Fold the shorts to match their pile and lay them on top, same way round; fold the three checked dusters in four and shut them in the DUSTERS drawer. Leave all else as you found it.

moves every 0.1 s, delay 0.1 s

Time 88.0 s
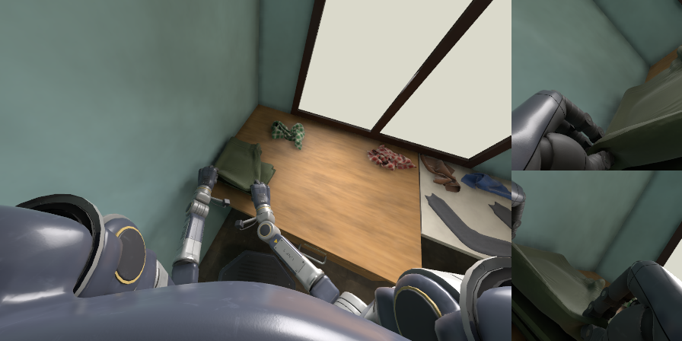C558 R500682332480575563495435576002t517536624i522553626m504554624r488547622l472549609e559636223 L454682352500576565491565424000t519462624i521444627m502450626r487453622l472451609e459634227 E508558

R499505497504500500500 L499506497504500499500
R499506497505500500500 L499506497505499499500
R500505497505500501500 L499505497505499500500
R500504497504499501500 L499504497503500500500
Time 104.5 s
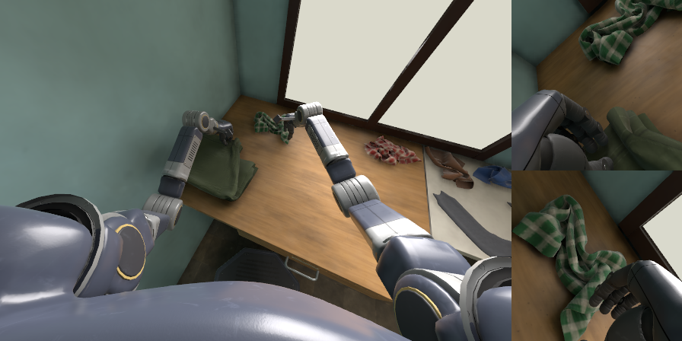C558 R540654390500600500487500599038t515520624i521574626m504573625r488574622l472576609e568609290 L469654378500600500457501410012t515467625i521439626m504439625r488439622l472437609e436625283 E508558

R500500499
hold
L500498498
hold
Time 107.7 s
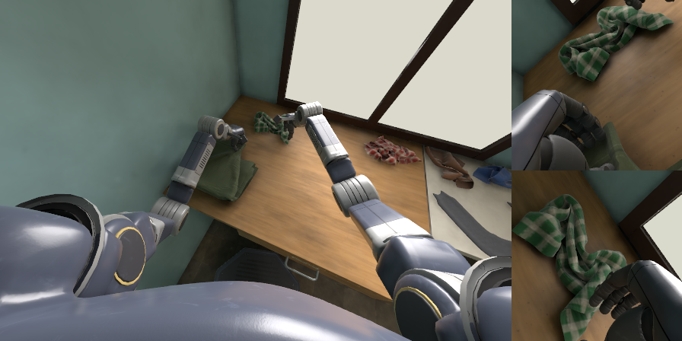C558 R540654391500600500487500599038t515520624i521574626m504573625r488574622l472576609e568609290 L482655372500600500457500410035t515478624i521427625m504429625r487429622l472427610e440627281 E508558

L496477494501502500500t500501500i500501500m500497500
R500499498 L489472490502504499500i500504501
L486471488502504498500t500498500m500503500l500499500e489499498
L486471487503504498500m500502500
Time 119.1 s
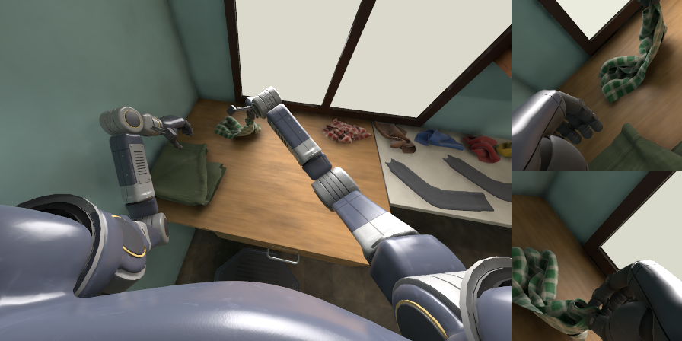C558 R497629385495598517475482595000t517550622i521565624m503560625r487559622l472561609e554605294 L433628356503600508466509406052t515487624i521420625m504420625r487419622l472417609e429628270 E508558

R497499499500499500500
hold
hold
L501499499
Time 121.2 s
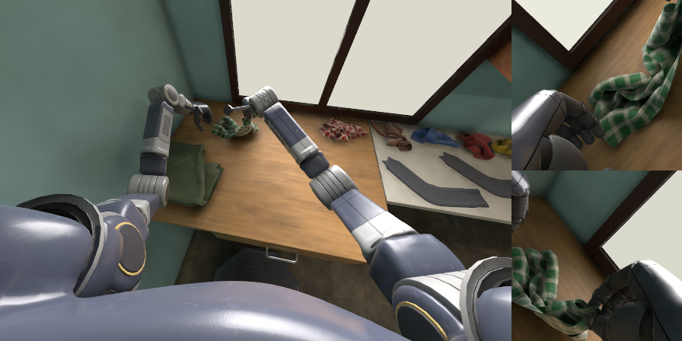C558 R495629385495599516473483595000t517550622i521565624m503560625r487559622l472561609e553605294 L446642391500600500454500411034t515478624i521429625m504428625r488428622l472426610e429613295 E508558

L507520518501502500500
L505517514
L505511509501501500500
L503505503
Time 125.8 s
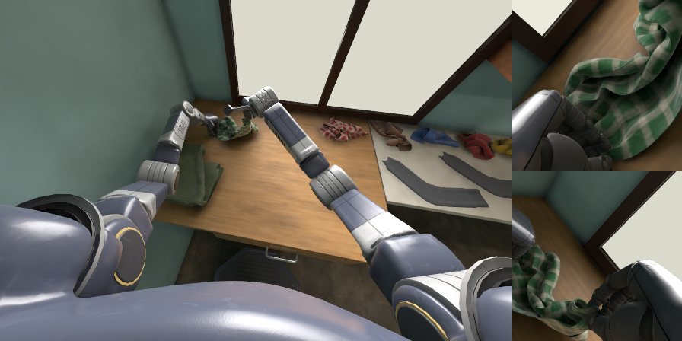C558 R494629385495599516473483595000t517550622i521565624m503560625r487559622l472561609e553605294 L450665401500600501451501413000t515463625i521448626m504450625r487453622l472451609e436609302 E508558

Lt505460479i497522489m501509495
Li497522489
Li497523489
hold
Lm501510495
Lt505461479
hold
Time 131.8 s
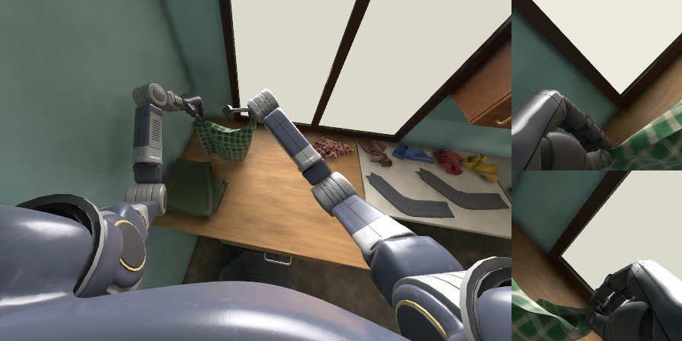C558 R500626379499599517490483598000t517551622i521565624m503560625r487559622l472561609e555608291 L444629389507598516459517410000t516460625i522447626m506450625r487453622l472451609e427617289 E508558

hold
L501498499
hold
hold
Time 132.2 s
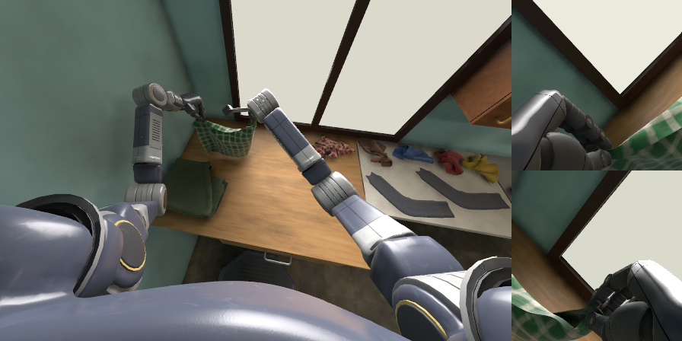C558 R500626379499599517490483598000t517551622i521565624m503560625r487559622l472561609e555608291 L444629389507598516459517410000t516460625i522447626m506450625r487453622l472451609e427617289 E508558

hold
hold
R505494497501501501500 L503493497501500500500
R510488494502501501500 L506487495502499500500
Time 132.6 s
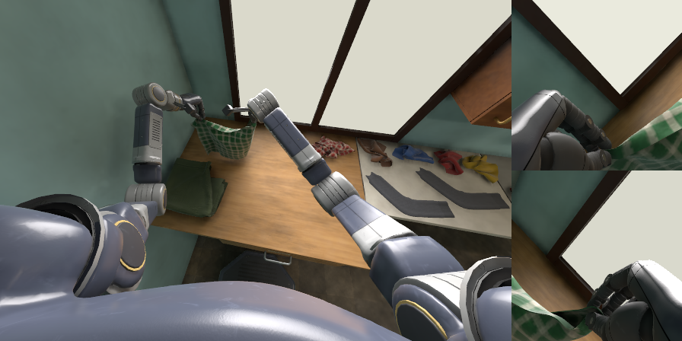C558 R500626379499599517490483598000t517551622i521565624m503560625r487559622l472561609e555608291 L444629389507598516459517410000t516460625i522447626m506450625r487453622l472451609e427617289 E508558

R516483491503501500500 L510480493503499499500
R520479490504501500500 L513476491503499498500
R520477489504501500500 L514474490503498498500
R520477489504502500500 L514474491504498499500
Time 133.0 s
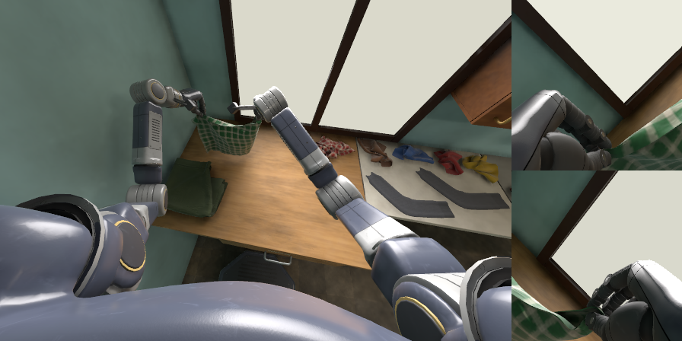C558 R506619377498598522492478597000t517551622i521565624m503560625r487559622l472561609e559611289 L447621387509598520461522411000t516459625i522447626m506450625r487453622l472451609e428618289 E508558

R520477490504502500500 L513475491504499499500
R521477490504502501500 L513475491503499498500
R521477489504502501500 L513474491503499498500
R521479489503501500500 L514476491504499499500
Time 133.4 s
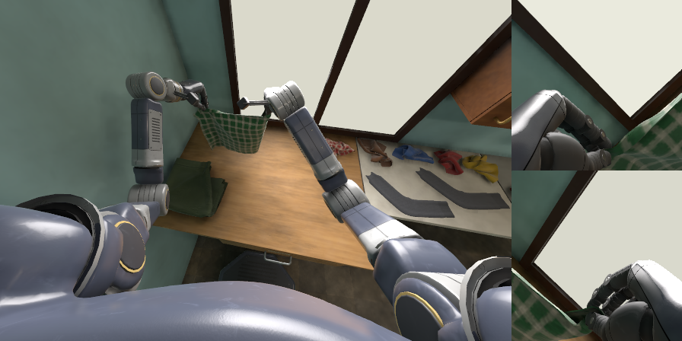C558 R515609373498596528495472596000t517551622i521565624m503560625r487559622l472561609e563612287 L453610383510596525464527411000t516459625i522447626m506450625r487453622l472451609e429618290 E508558

R523486487502501500500 L519484488503499499500
R526494485501501500500 L524493485
R528497483501501500500e516508487 L526497484
R528498483 L526498483501499500500
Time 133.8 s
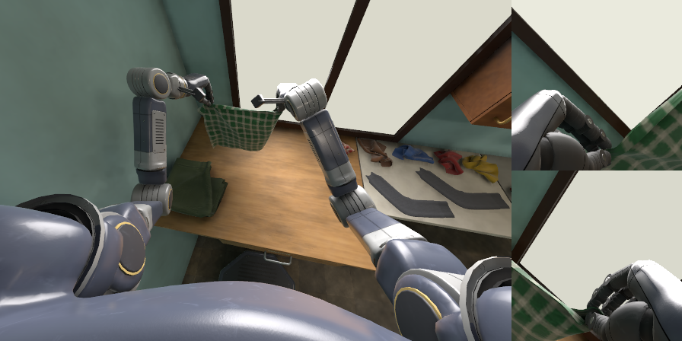C558 R525603368498595532497468595000t517551622i522565624m503560625r487559622l472561609e568615284 L461603379511595529465531412000t516459625i522447626m506449625r487453622l472451609e431618290 E508558

R528498483 L526498483
R528498484501501500500 L525498484
R527498484 L525498484500499500500
R527498484 L525498484501499500500
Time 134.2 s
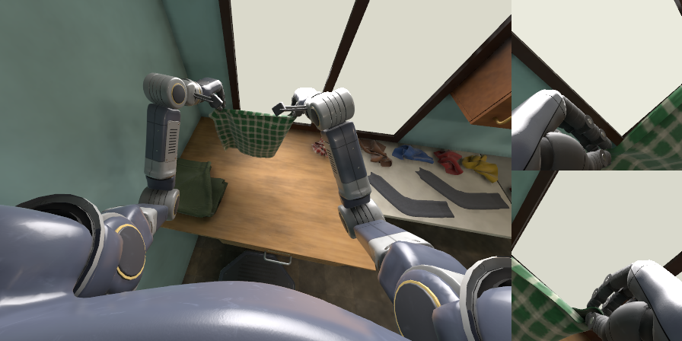C558 R538603361498594533498467594000t517551622i522565624m503560625r487559622l472561609e574619278 L472603372511595530466532412000t516459625i522447627m506450625r487453622l472451609e435621288 E508558

R527498484 L525497484
R527498483501501500500 L525497484e506501501
R527498483 L525498484501499500500e506501502
R526498484 L524498484e508501501
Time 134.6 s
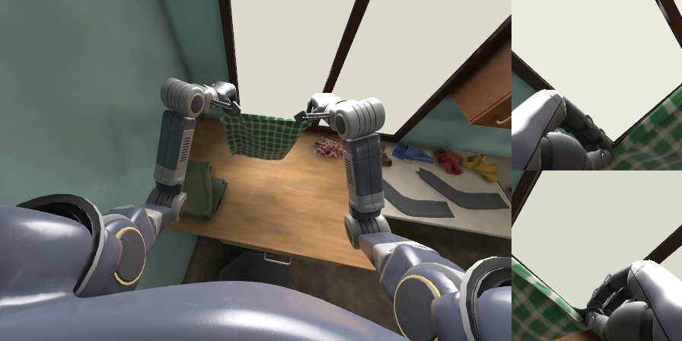C558 R550602354498594534499466594000t517551622i522565624m503560625r487559622l472561609e577623271 L484602366511594531467533412000t516459625i522447627m506450625r487453622l472451609e439622288 E508558

R522498487500501499500 L520498487e508500502
R516498491 L514498491500500499500
R508499495 L506499495
hold
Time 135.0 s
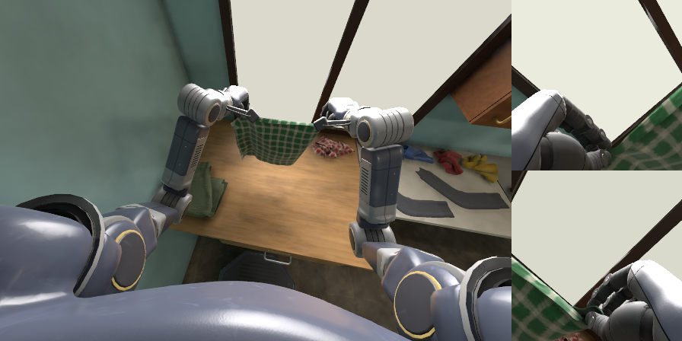C558 R559601349499594534499466594000t518551622i522565625m503560625r487559622l472561609e579625266 L493601361511594532468534412000t516459625i522447627m506450625r487453622l472451609e442623289 E508558

hold
hold
hold
R500500498
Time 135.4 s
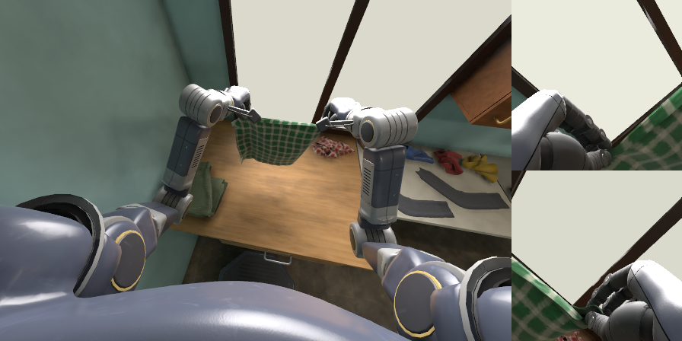C558 R560601349500594534499466594000t518551622i522566625m503560625r487559622l472561609e580625266 L493601360512594532468534411000t516459625i522447627m506450625r487453622l472451609e442623289 E508558

hold
hold
R500499499
hold
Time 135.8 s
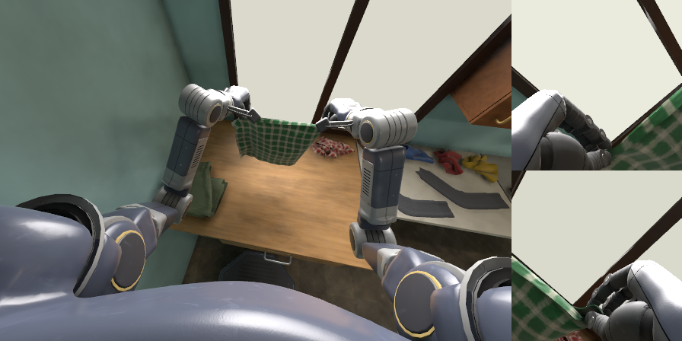C558 R560601349500594534499466594000t518551622i522566625m503560625r487559622l472561609e579625266 L493601360512594532468534411000t516459625i522447627m506450625r487453622l472451609e442623289 E508558

hold
hold
hold
hold
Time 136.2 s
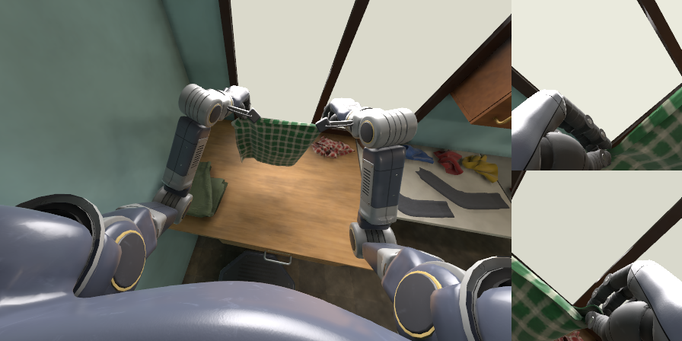C558 R560601349500594534499466594000t518551622i522566625m503560625r487559622l472561609e579625266 L493601360512594532468534411000t516459625i522447627m506450625r487453622l472451609e442623289 E508558

hold
hold
hold
hold
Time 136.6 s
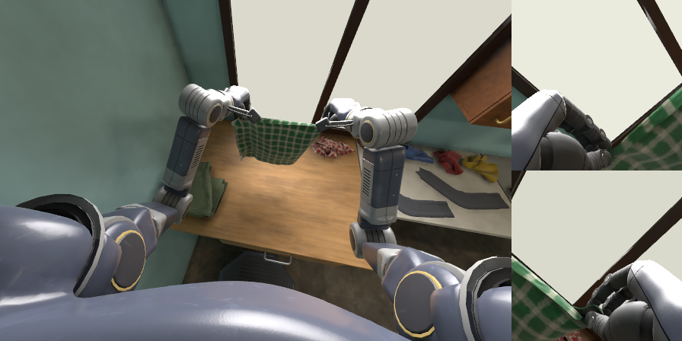C558 R560601349500594534499466594000t518551622i522566625m503560625r487559622l472561609e579625266 L493601360512594532468534411000t516459625i522447627m506450625r487453622l472451609e442623289 E508558

hold
hold
hold
hold
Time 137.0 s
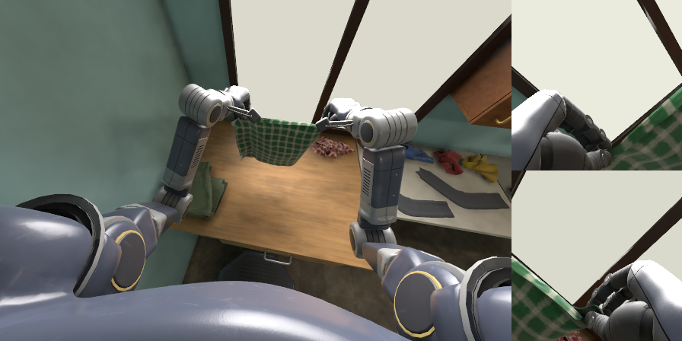C558 R560601349500594534499466594000t518551622i522566625m503560625r487559622l472561609e579625266 L493601360512594532468534411000t516459625i522447627m506450625r487453622l472451609e442623289 E508558

hold
hold
hold
hold
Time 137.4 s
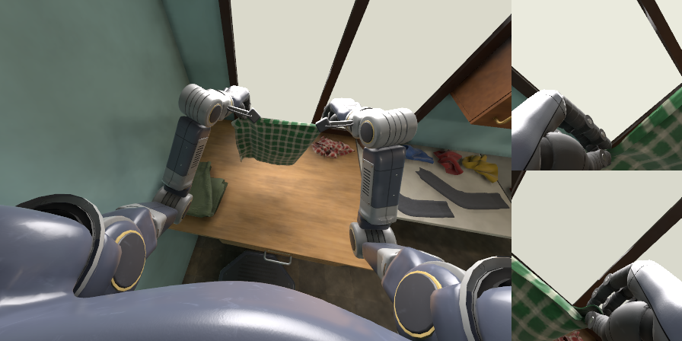C558 R560601349500594534499466594000t518551622i522566625m503560625r487559622l472561609e579625266 L493601360512594532468534411000t516459625i522447627m506450625r487453622l472451609e442623289 E508558

hold
hold
hold
hold
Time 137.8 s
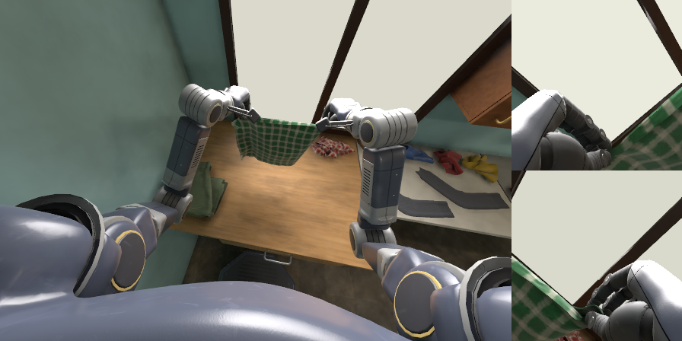C558 R560601349500594534499466594000t518551622i522566625m503560625r487559622l472561609e579625266 L493601360512594532468534411000t516459625i522447627m506450625r487453622l472451609e442623289 E508558

hold
hold
B496498500
B486495499
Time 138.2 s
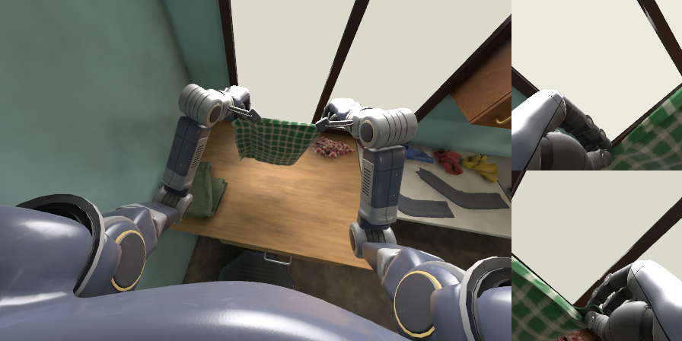C558 R560601349500594534499466594000t518551622i522566625m503560625r487559622l472561609e579625266 L493601360512594532468534411000t516459625i522447627m506450625r487453622l472451609e442623289 E508558

B473491498
B461487497
B453484496
B447482495
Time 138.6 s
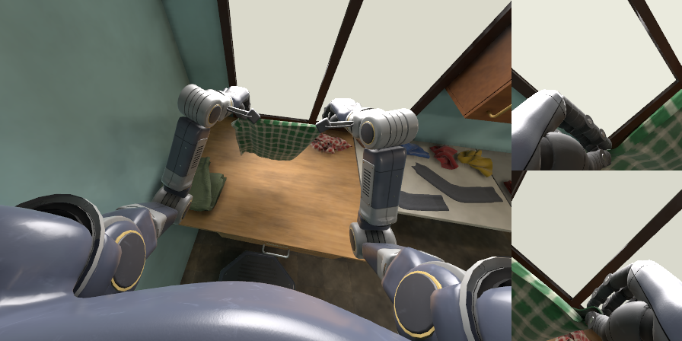C559 R560602347500594534499466594000t518551622i522566625m503560625r487559622l472561609e580625263 L493601359512594532468534411000t516459625i522447627m506450625r487453622l472451609e443622286 E508558

B443481495
B443480496
B447481496
B453484496
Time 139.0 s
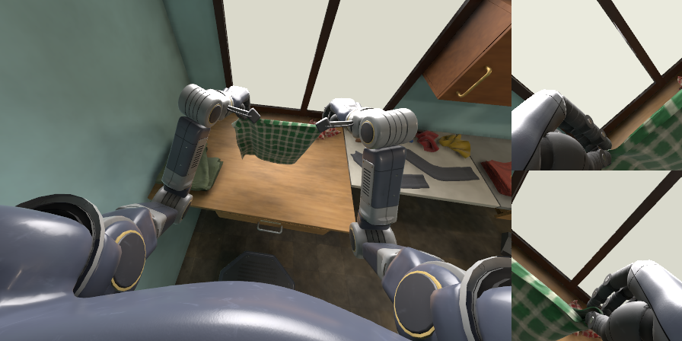C558 R560601349500594534499466594000t518551622i522566625m503560625r487559622l472561609e579625266 L493601360512594532468534411000t516459625i522447627m506449625r487453622l472451609e442623289 E508558

B461487497
R499500501500500500500 B471490498
B482494499
hold
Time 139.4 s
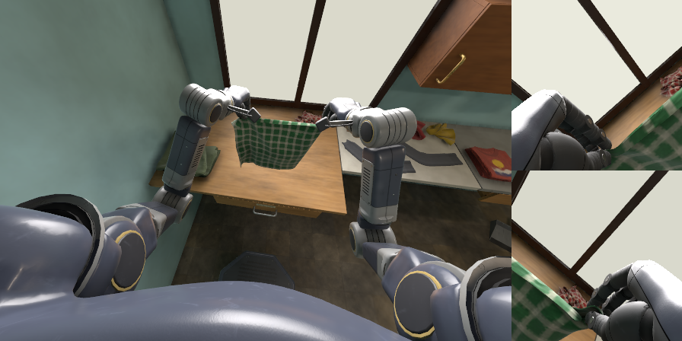C558 R560601350499594535499465594000t518551622i522566625m503560625r487559622l472561609e579625268 L493601361512594532468534412000t516459625i522447627m506449625r487453622l472451609e442623291 E508558

hold
B500500500
L499500500
E499499
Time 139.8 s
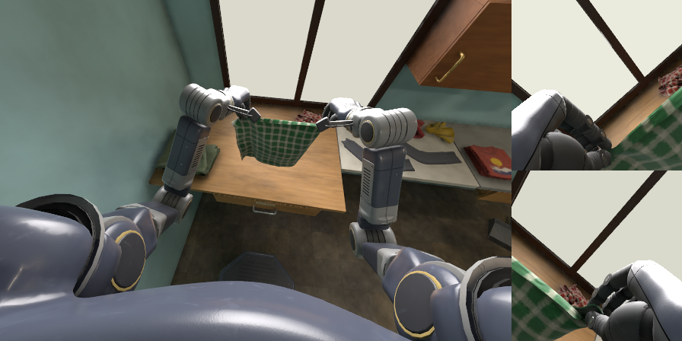C559 R560602349499594534499466594000t518551622i522566625m503560625r487559622l472561609e580625265 L493601361512594532468534411000t516459625i522447627m506449625r487453622l472451609e442622288 E508558

E489492
E473480
E465474
E473479
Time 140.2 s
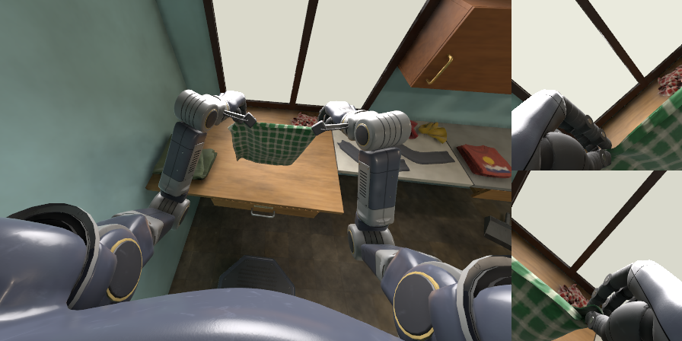C556 R554602351498594535495465594000t518551622i522566625m503560625r487559622l472561609e578626269 L488602360510594533472534410000t516459625i522447627m506449625r487453622l472451609e440623286 E505556

hold
hold
hold
R500499498
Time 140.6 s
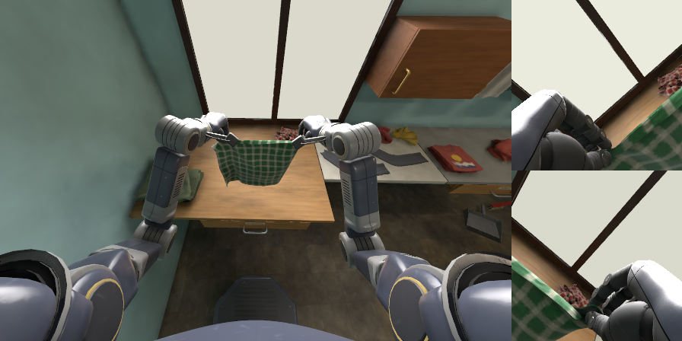C553 R543604354495594534486466593000t518551622i522566625m503560625r487559622l472561609e574628274 L475603357507594533481534408000t516459625i522447627m506449625r487453622l472451609e435625279 E500552

hold
hold
hold
hold
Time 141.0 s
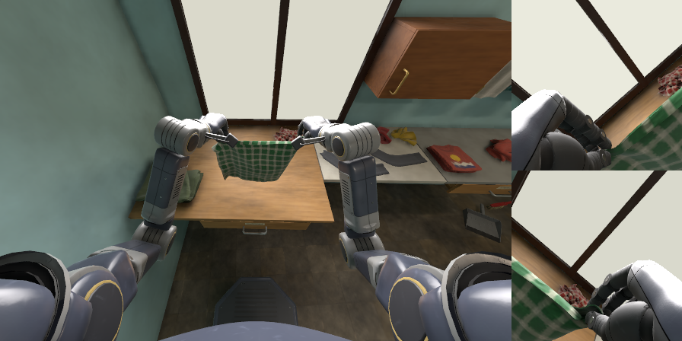C552 R542604354495594534486466593000t518551622i522566625m503560625r487559622l472561609e573628275 L475603357507594533481534408000t516459625i522447627m506449625r487453622l472451609e435625279 E500552

hold
hold
hold
hold
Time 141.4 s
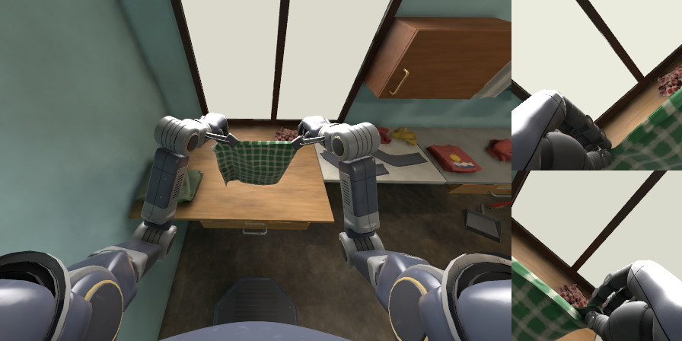C552 R542604354495594534486466593000t518551622i522566625m503560625r487559622l472561609e573628275 L475603357507594533481534408000t516459625i522447627m506449625r487453622l472451609e435625279 E500552

hold
hold
hold
hold
